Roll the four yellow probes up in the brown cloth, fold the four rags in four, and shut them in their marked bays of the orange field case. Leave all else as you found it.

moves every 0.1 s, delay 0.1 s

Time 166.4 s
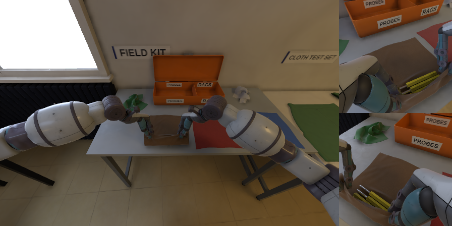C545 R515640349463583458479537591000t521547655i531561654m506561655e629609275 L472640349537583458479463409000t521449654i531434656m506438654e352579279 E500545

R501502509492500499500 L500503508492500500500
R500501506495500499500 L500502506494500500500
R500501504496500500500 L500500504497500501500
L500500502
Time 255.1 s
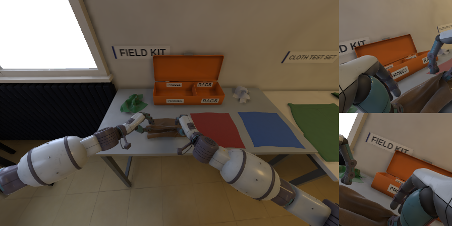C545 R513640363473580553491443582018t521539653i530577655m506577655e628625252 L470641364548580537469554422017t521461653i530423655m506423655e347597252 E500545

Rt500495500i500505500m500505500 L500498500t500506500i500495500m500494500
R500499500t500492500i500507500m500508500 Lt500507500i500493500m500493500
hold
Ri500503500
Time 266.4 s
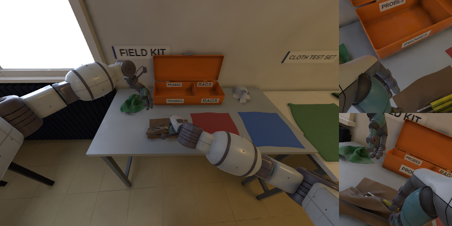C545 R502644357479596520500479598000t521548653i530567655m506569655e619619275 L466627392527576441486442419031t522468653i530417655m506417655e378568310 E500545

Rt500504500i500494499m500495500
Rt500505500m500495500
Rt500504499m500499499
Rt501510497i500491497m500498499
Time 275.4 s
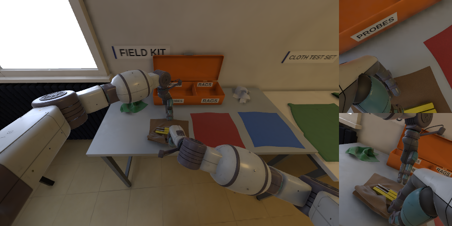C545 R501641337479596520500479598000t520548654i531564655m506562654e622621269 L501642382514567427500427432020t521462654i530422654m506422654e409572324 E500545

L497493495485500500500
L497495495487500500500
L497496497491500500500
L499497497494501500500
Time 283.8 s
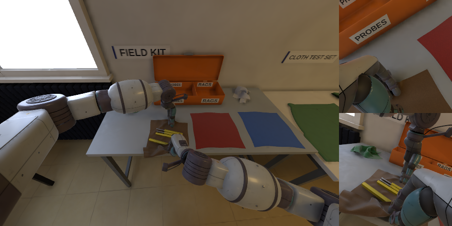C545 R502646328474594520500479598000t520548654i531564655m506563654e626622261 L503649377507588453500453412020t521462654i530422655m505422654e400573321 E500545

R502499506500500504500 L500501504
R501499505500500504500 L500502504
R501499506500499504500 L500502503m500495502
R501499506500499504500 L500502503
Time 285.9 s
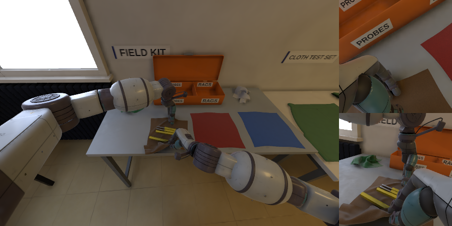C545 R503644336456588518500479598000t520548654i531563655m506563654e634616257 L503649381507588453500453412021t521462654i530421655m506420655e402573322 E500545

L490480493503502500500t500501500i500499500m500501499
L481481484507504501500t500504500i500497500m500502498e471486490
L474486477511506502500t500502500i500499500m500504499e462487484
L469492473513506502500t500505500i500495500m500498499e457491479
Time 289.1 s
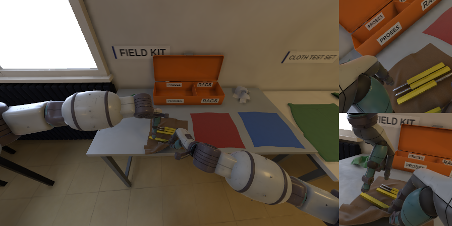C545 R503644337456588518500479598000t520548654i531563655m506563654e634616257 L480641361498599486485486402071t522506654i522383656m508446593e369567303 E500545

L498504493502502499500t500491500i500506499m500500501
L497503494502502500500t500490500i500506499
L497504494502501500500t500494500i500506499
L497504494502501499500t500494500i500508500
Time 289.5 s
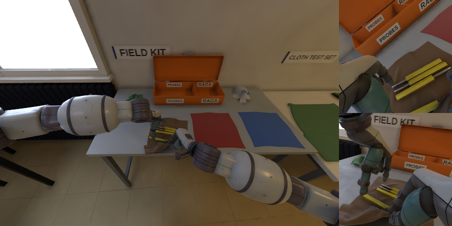C545 R503644337456588518500479598000t520548654i531563655m506563654e634617257 L479643359498599490482490402059t522496653i522387655m508446593e366568300 E500545

L497504494503501499500t500495500i500510495
L497504493t500495498i501510489
L498504493502501500500t500492492i500504493e495500496
L498503494502502500500t502490484i501503492
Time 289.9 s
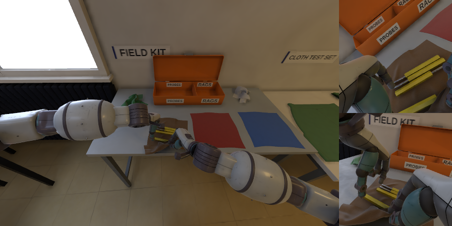C545 R503644337456588518500480598000t520548654i531563655m506563654e634617257 L478645356499600493481493402043t522488652i523402647m508446593e364570297 E500545

L497503494503502499500t502491483i502505491
L497504493503501499500t501493488i502508490
L497504493t500494495i501504494
L498504494502501500500t500493499i501504498
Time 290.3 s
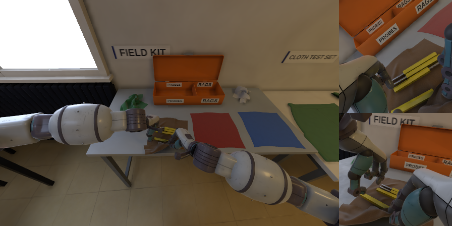C545 R503644337456588518500479598000t520548654i531563655m506563654e634616257 L477646354500600497479497402029t524476635i524407637m508446593e362570295 E500545

L498503495502501500500t500492500i501504500
L499503496i500505500
L499501498501501500500t500498500i500505500
L499501499i500504500
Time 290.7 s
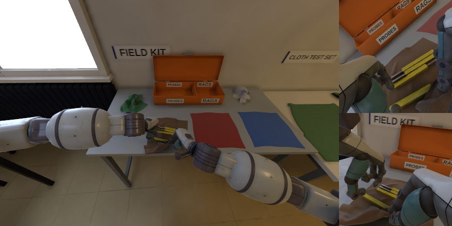C545 R503644337456588518500479598000t520548654i531563655m506563654e634616257 L476647352500600499478499402018t524468634i525413635m508446593e360571293 E500545

Lt500500499
Lt500502499
Lt501499499i501504499m500500498
Lt500499500i500501500m500500499
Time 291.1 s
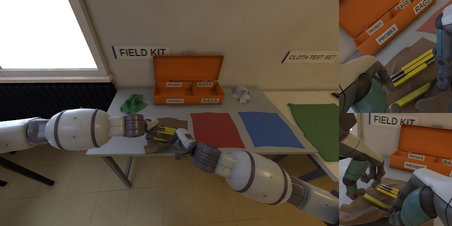C545 R503644337456588518500479598000t520548654i531563655m506563654e634616257 L476647351500600500477500403016t524468633i526417635m508446593e360571293 E500545

Lt500498500i500502499
Li500499500m500500501
L500502500t500501500
L500504499t500500501
L500506499
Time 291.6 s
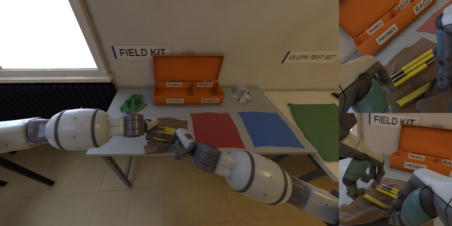C545 R503644337456588518500479598000t520548654i531563655m506563654e634616257 L476648352500600500477500403014t524466633i526418635m508446593e360571293 E500545

L500507499500500499500t500499500i500501500
L500509499i500500501
L499510499
L500509499e501502500
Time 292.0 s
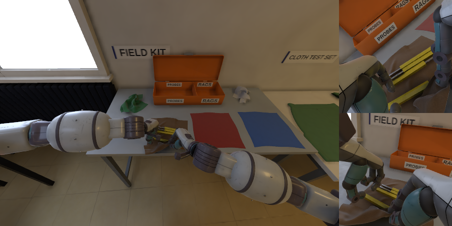C545 R503644337456588518500479598000t520548654i531563655m506563654e634616257 L476650351500600500477500403013t524466633i526418635m508446593e360573292 E500545

L500506499e501501501
L500504499e500501500
L499503499500499500500e500501499
hold
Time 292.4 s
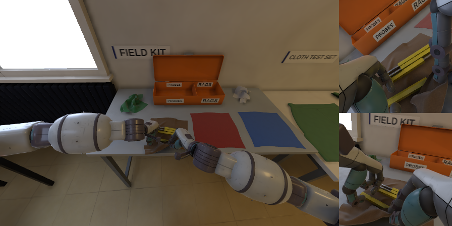C545 R503644336456588518500480598000t520548654i531563655m506563654e634616257 L476653350500600500477500403014t524466633i526418636m508446593e360574292 E500545

hold
hold
hold
hold
L500501500
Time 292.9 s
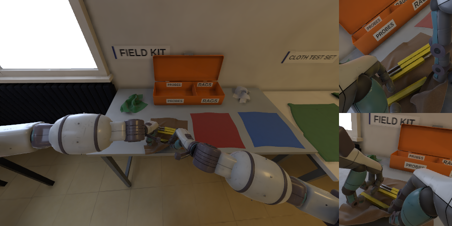C545 R503644337456588518500480598000t520548654i531563655m506563654e634617257 L476654351500600500478500402014t524466633i526418636m508446593e360574292 E500545

L500502500
L501503500
L500503501
L500503500
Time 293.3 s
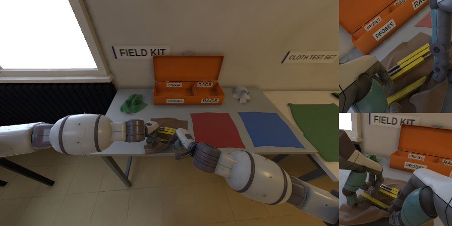C545 R503644337456588518500479598000t520548654i531563655m506563654e634617257 L476655351500600500478500402014t524466633i526418636m508446593e361574292 E500545

L500503500
L500503500
L500503500
L500503500
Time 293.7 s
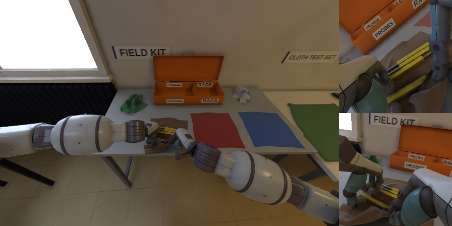C545 R503644337456588518500479598000t520548654i531563655m506563654e634617257 L476656351500600500478500402014t524466633i526418636m508446593e361575292 E500545

L500503500500501500500
L500503500
L500503500
L500500500
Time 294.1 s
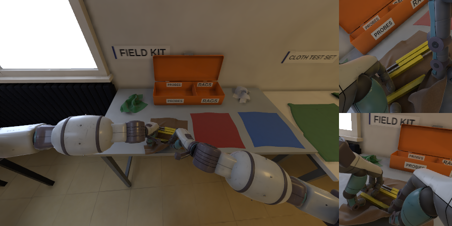C545 R503644337456588518500479598000t520548654i531563655m506563654e634617257 L476657351500600500477500403013t524466633i526418635m508446593e361576292 E500545

hold
Li499500500
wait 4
L500499499
L500498499
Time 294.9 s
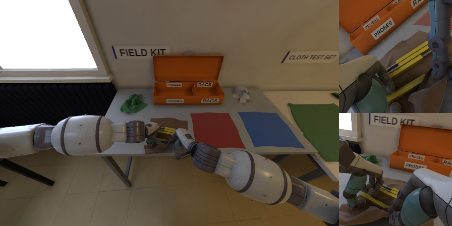C545 R503644337456588518500479598000t520548654i531563655m506563654e634617257 L476657351500600500477500403013t524466633i526418635m508446593e361576292 E500545

hold
hold
L500500500500499500500
hold
hold
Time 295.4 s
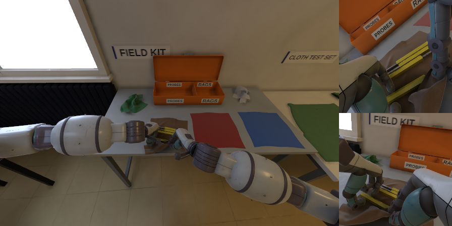C545 R503644337456588518500479598000t520548654i531563655m506563654e634617257 L476656351500600500478500403013t524466633i526418635m508446593e361576292 E500545

Lt500499500i500502500
Lt500495500i501505500
hold
Li501505500
Li500505500
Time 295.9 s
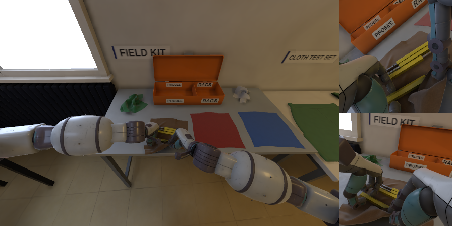C545 R503644337456588518500479598000t520548654i531563655m506563654e634617257 L476656351500600500478500402007t524462633i526422635m508446593e361576292 E500545

Lt500499500i500505500
Lt500498500i501505500
Lt500497500i501505500
Lt500501500i500501500
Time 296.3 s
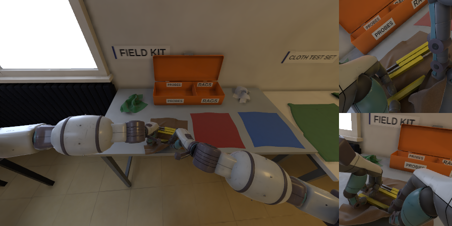C545 R503644337456588518500479598000t520548654i531563655m506563654e634617257 L476656351500600500478500402002t524460633i527428636m508446593e361576292 E500545

Lt500499499i500502498m500500499
Lt500497499i500503498m500500496
Lt500497499
Lt500496499m500500496
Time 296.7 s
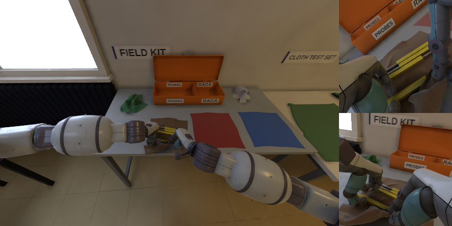C545 R503644337456588518500479598000t520548654i531563655m506563654e634617257 L476656351500600500478500402002t524460633i527429635m508446591e361576292 E500545

Li500503499m500500496
Lm500500496
Lt501496499m500500496
hold
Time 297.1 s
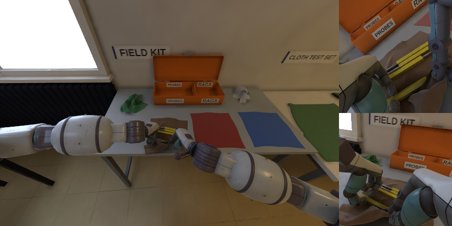C545 R503644337456588518500479598000t520548654i531563655m506563654e634617257 L476656351500600500478500402001t524459633i527430635m508446586e361576292 E500545

hold
Lm500499499
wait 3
L499501500
L498500500
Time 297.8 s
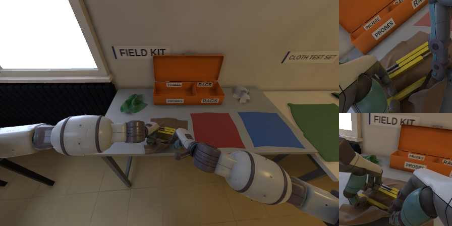C545 R503644337456588518500479598000t520548654i531563655m506563654e634617257 L476656351500600500478500402001t524459633i527430635m508445583e361576292 E500545

L497500501
L496500502
L495499502
L494499501
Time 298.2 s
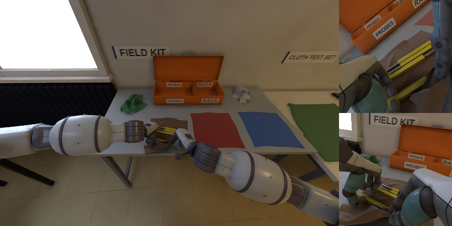C545 R503644337456588518500479598000t520548654i531563655m506563654e634617257 L474656351500600500478500402001t524459633i527430635m508445583e360575291 E500545

L494499501
L494500501
L494500501
L494500501
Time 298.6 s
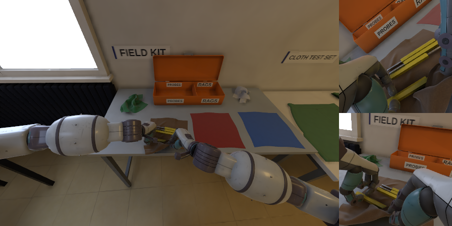C545 R503644337456588518500479598000t520548654i531563655m506563654e634617257 L472656352500600500478500402001t524459633i527429636m508445583e358574290 E500545

L494499502t501495498i501505498m500500498
L494499502
L494500502m500500497
L494500501
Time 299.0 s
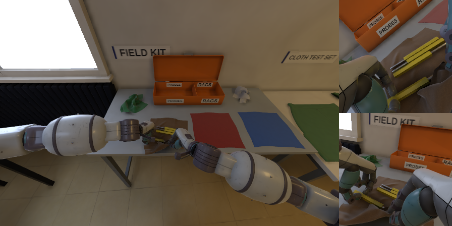C545 R503644337456588518500479598000t520548654i531563655m506563654e634617257 L469655352500600500478500402001t524459633i527430636m508445581e357574288 E500545

L494500501
L494499501
L494499501
L494499501
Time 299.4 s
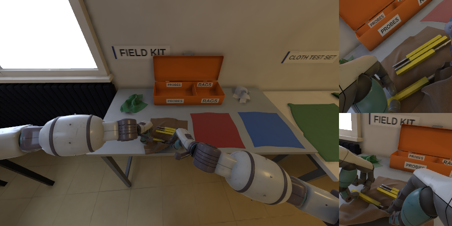C545 R503644337456588518500479598000t520548654i531563655m506563654e634617257 L467655353500600500478500402001t524459633i527430636m508445579e355573286 E500545

L494500502
L494500502e497495499
L494500501
L494500501
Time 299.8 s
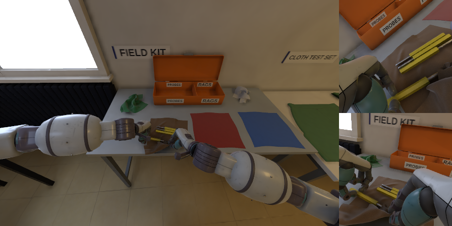C545 R503644337456588518500480598000t520548654i531563655m506563654e634616257 L465655353500600500478500402001t524459633i527430636m508445579e354572285 E500545

L494500501
L494500502
L494500501
L494499502
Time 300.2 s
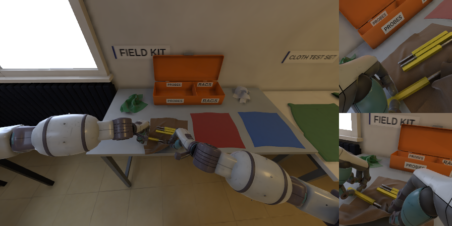C545 R503644337456588518500479598000t520548654i531563655m506563654e634616257 L462655354500600500478500402001t524459633i527430636m508445579e352570283 E500545

L494499501
L495500501
L495500501
L496500501
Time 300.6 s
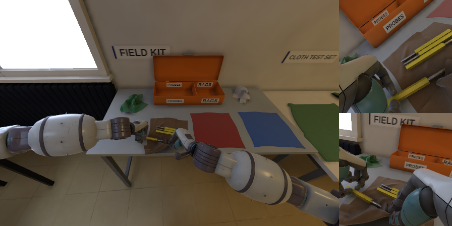C545 R503644337456588518500479598000t520548654i531563655m506563654e634616257 L460655354500600500478500402001t524459633i527430636m508445579e351570282 E500545

L497500501
hold
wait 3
L499500500
L498500501
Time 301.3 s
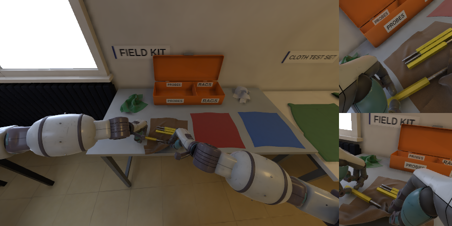C545 R503644337456588518500479598000t520548654i531563655m506563654e634616257 L459655354500600500478500402001t524459633i527430636m508445579e351570282 E500545

L496499501
L495499501
L494499501
L494500501
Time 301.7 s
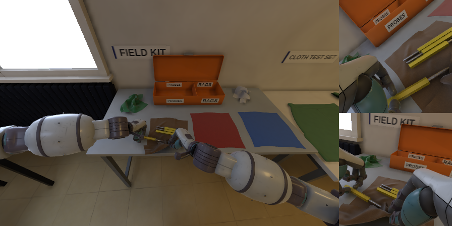C545 R503644337456588518500479598000t520548654i531563655m506563654e634616257 L457655355500600500478500402001t524459633i527430636m508445579e350569281 E500545

L494500502
L495499502
L495498502
L495497502
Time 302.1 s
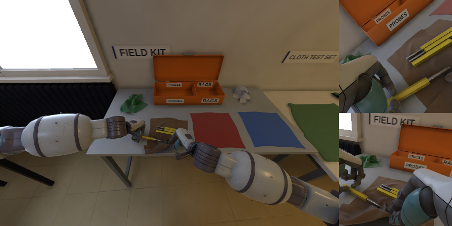C545 R503644337456588518500479598000t520548654i531563655m506563654e634616257 L455655355500600500478500402001t524459633i527430636m508445579e349568279 E500545

L494497502
L495497502
L497496502
L499495502e500494502
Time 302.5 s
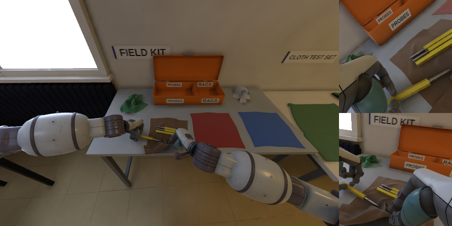C545 R503644337456588518500479598000t520548654i531563655m506563654e634616257 L453653356500600500478500402001t525458633i527430636m508445579e348567278 E500545

L500495502
L500497501
hold
hold
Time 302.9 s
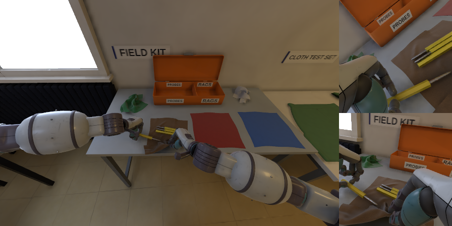C545 R503644337456588518500479598000t520548654i531563655m506563654e634616257 L453652357500600500478500402001t525458633i527430636m508445579e347566279 E500545

hold
R500500499501500499500
R499501497502500499500
R499502495503501498500
R499503494504501498500
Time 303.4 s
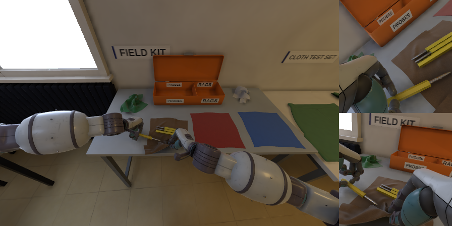C545 R502644336457588520500478598000t520548654i531563655m506563654e634617256 L453652357500600500478500402001t525458633i527430636m508445579e347566278 E500545

R498503494505501498500
R498503494505501497500
R498503493504501497500
R499503494504501497500
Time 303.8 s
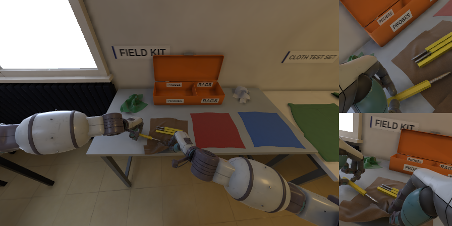C545 R502645334460588526501472596000t520548654i531563655m506563654e632620254 L453652357500600500478500402001t525458633i527430636m508445579e347566279 E500545

R499503493504501498500
R498503493505501498500
R498503493505501497500
R498503494504501497500
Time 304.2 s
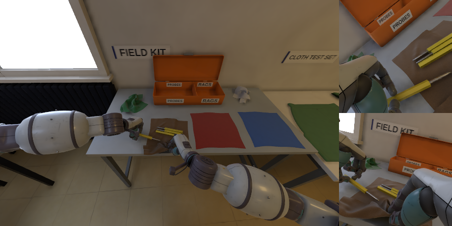C545 R502646332463588532501466594000t520548654i531563655m506563654e631623251 L453652357500600500478500402001t525458633i527430636m508445579e347566278 E500545

R499503494504501497500e498503496
R499503494504501498500
R499503494504501498500
R498503493504501498500 L500500500
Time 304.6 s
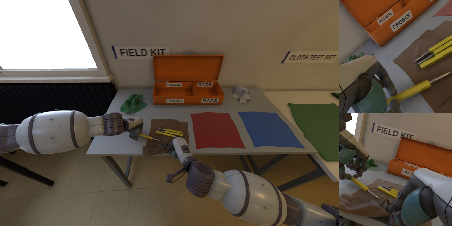C545 R502648330467587537501461592000t520548654i531563655m506563654e630625249 L453652357500600500478500402001t525458633i527430636m508445579e348566279 E500545

R498503493505501497500
R499503493505501497500
R499503494504501498500
R499502494504501498500
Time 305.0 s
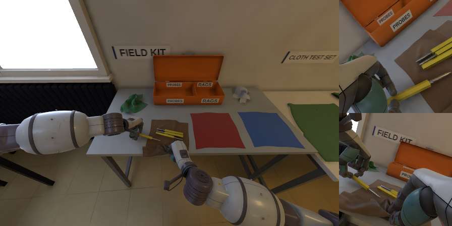C545 R501649327471585543500455589000t520548654i531563655m506563654e628628245 L453652357500600500478500402001t525458633i527430636m508445579e347566279 E500545

R498502494504501498500
R498503493504501498500
R498503493504501498500
R499503493504501497500
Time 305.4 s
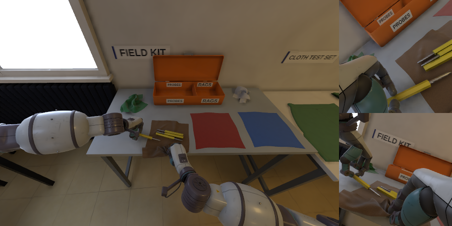C545 R501650325474583549500450587000t520548654i531563655m506563654e626630242 L453652357500600500478500402001t525458633i527430636m508445579e347566279 E500545

R499502494504502498500
R499502494504502498500e496504496
R498502493504501498500
R498501494503501498500
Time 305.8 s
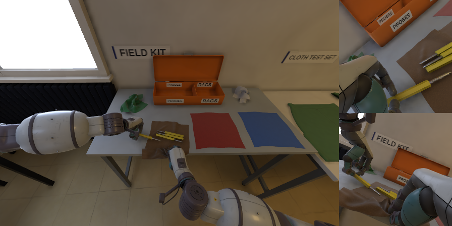C545 R500650322478581554501444583000t520548654i531563655m506563654e624632240 L453652357500600500478500402001t525458633i527430636m508445579e347566279 E500545

R499502493503501499500
R499501494503501499500
R499502493503501498500
R499502494503501498500
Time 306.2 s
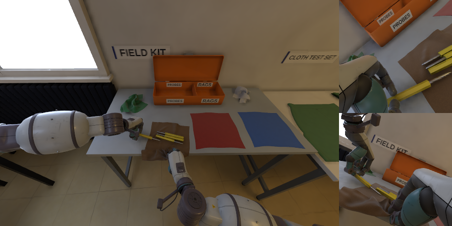C545 R500651320480579558501441581000t520548654i531563655m506563654e623634237 L453652357500600500478500402001t525458633i527430636m508445579e348566279 E500545

R499503494
R499502494502501499500
R499502493503501499500
R499501493503501499500
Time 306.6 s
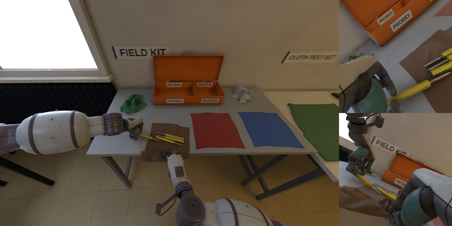C545 R500652318482578560500439579000t520548654i531563655m506563654e622635235 L453652357500600500478500402001t525458633i527430636m508445579e347566279 E500545

R499502494502500499500
R499501494502500499500
R499501494502501499500
R499501493
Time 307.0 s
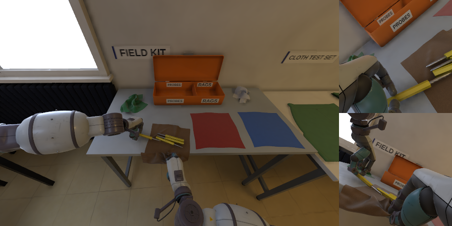C545 R499652315484576563500436577000t520548654i531563655m506563654e622636233 L453652357500600500478500402001t525458633i527430636m508445579e347566279 E500545

R499501494501501499500e499501499
R500501494502500499500e500500499
R500501495e500501497
R499502494501500500500e499502496
